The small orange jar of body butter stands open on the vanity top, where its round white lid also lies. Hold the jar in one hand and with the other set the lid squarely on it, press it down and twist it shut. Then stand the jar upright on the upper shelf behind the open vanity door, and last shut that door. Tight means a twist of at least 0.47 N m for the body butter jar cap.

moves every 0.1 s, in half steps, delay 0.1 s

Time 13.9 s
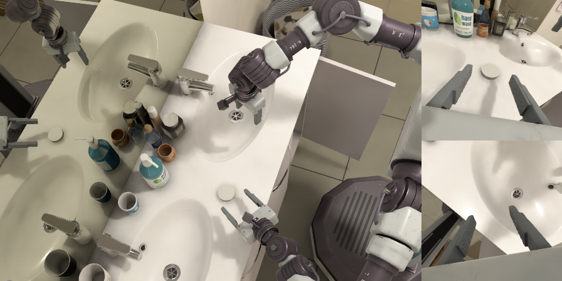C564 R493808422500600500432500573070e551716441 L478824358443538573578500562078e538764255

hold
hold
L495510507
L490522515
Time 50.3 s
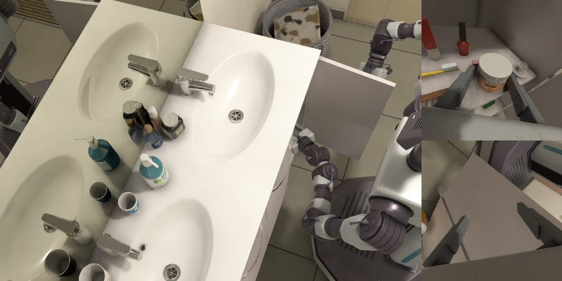C564 R609922493473569433559458432104e663828507 L526936473448537577583500556068e550902356

L523474463
L533462452
L539462444500504500500
L541464436502514501500
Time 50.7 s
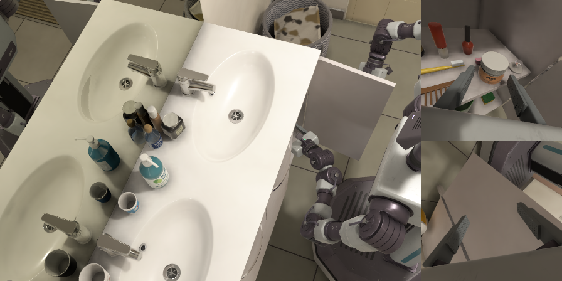C564 R609922493473569433559458432104e663828507 L530931467449538577583500556068e549903351

L546468430502524501500
L549470425500532500500
L552472421500536500500
L553474420503536499500
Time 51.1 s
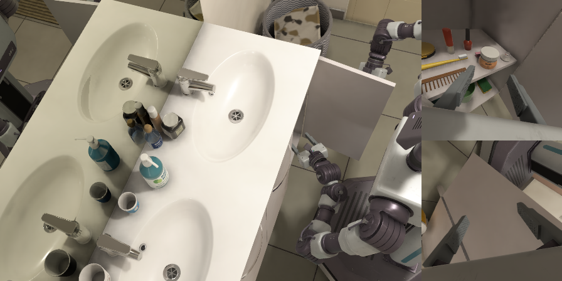C564 R609922493473569433559457432104e663828507 L540924452461538584591500542068e542903333

L556476419503536499500
L556476419500538500500
L554474418500538500500
L555474416500538500500
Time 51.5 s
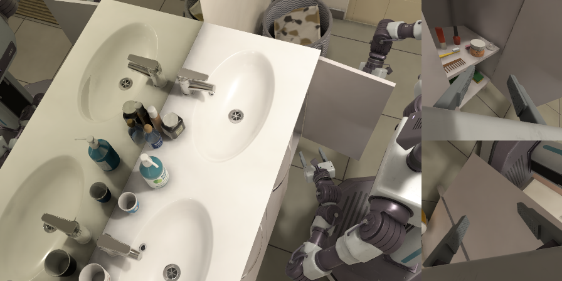C564 R609922493473569433559457432104e662828507 L551919435484538591599500517068e531894313

L551478426500534500500e462438435
L541484441501528498500e470446452
L527488458501520498500e481462468
L515492474500512500500e489478480
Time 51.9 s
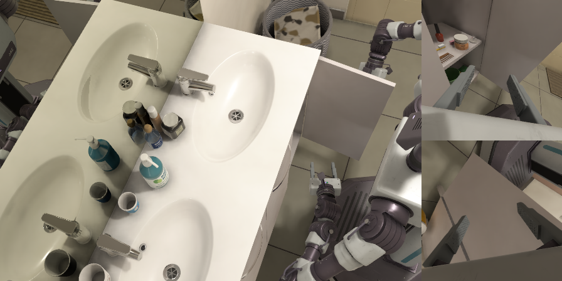C564 R609922493473569433559458432104e662828508 L561914420506538592600500493068e524882298

L511496484e494488491
L506498492502504501500
hold
L501500498
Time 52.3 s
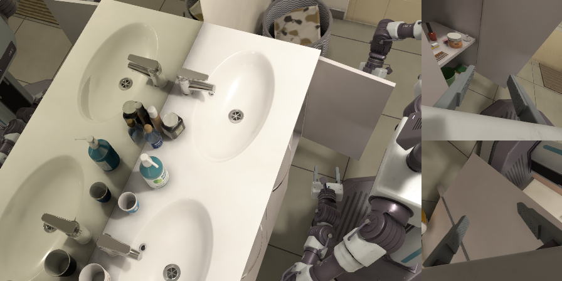C564 R609922493473569433559458432104e662828508 L563913416512537592599500488068e523878295

hold
hold
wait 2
R493504485
R484510470500498500500
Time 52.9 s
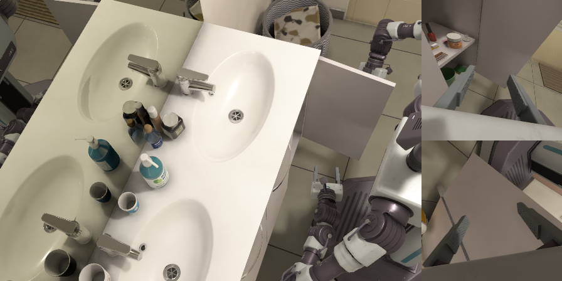C564 R609923493473569433559458432104e662828508 L563913416512537592599500487068e523878295

R479516456
R475520451502498501500
R473522447502496501500e484510506
R473520445e485514504 Le497502501
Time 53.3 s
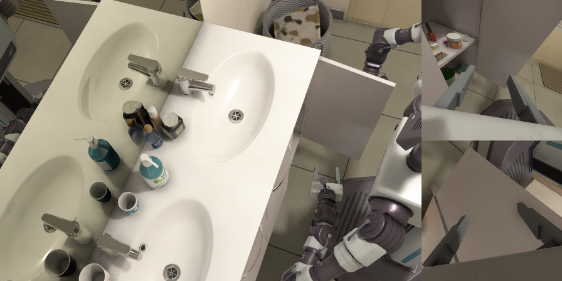C564 R604927483474569433561458433104e661829508 L563913416512537592599500487068e523878295

R467514436501508498500
R461506427503518499500
R448500423503526499500
R442498426503528499500
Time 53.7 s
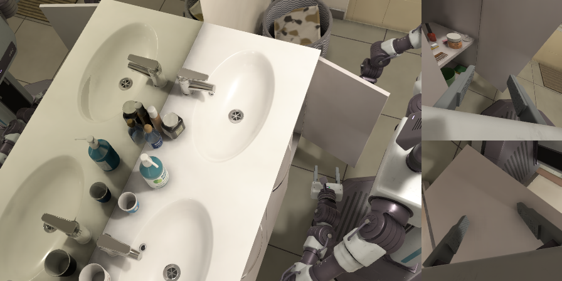C564 R596930469470570436555458428104e660831508 L563913416512537592599500487068e522879295

R433498432503530499500
R428496438503530499500
R421496446503532499500
R415496454503532499500
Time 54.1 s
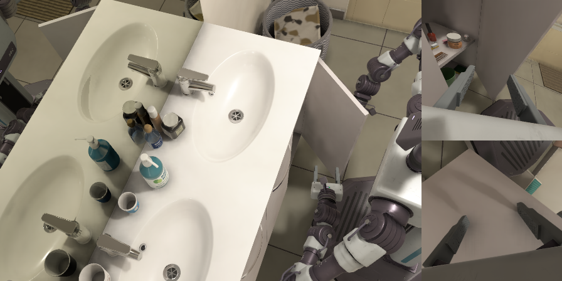C564 R581930455457572445538459417104e655833510 L563913416512537592599500487068e522879295

R410498465503534499500
R410498472503534499500
R406496481501534498500
R406496489501534498500
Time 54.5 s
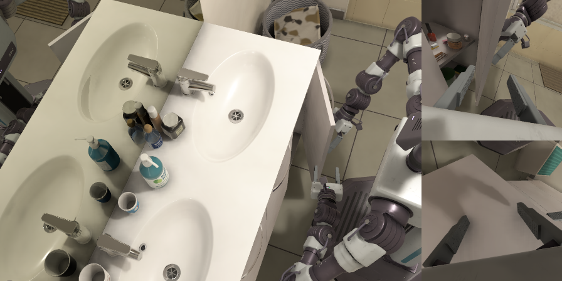C564 R562930448446573459515460409104e641839512 L563913416512537592599500487068e522879296

R415496497502532501500
R430496503502526501500
R458498505500516500500
R476498503500508500500
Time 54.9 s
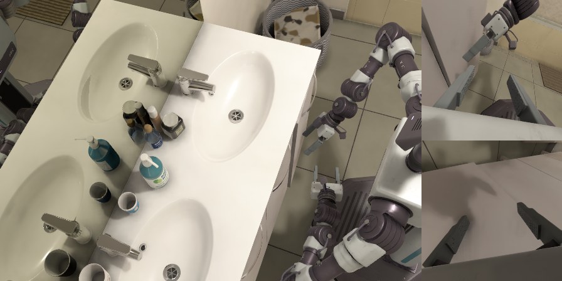C564 R545929448439574472495460408104e625844511 L563913416512537592599500487068e523879295

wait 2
R497498501
hold
R502498501 L501498498500500500536
R517498507
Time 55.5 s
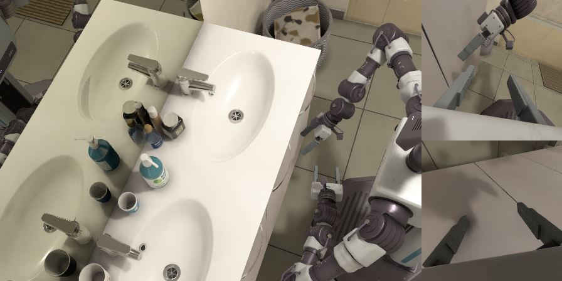C564 R544929448439575473492460409104e623844511 L564913416512537592599500487068e523879295

R540498513
R562498516 L501500498
R572498518
R564500517
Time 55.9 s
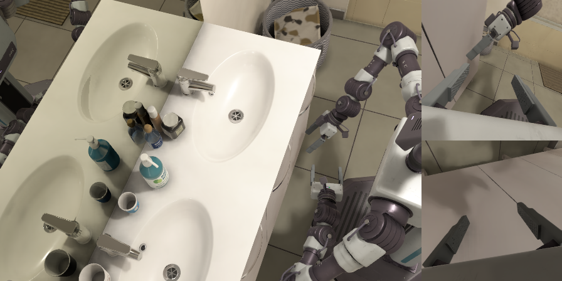C564 R551929451439574473492460408104e632843512 L563913416512537592599500487095e523879295

R546500510
R525500505
hold
L500498500
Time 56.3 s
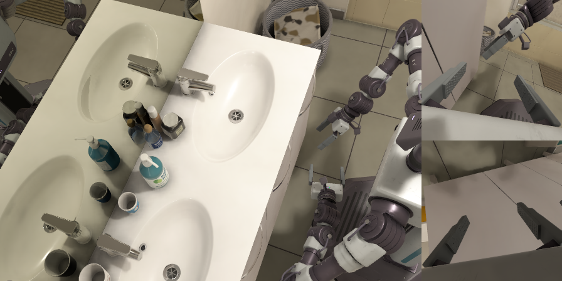C564 R561929453439574473493460408104e643841511 L564913416512537592599500487104e523879295

hold
hold
hold
hold
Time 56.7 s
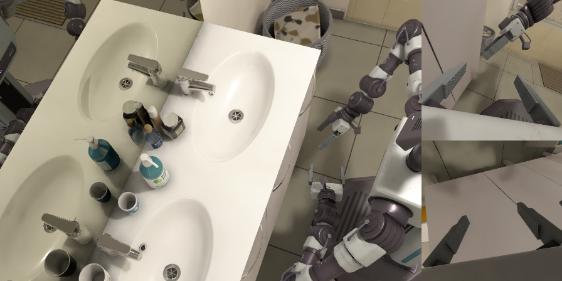C564 R561929453439574473493460408104e643841511 L563913416512537592599500487104e522879295

hold
hold
hold
hold
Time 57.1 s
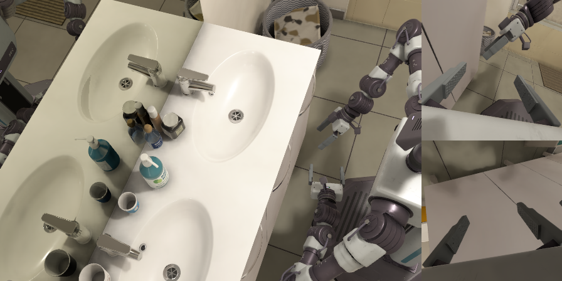C564 R561929453439574473493460408104e643841511 L563913416512537592599500487104e522879295

done
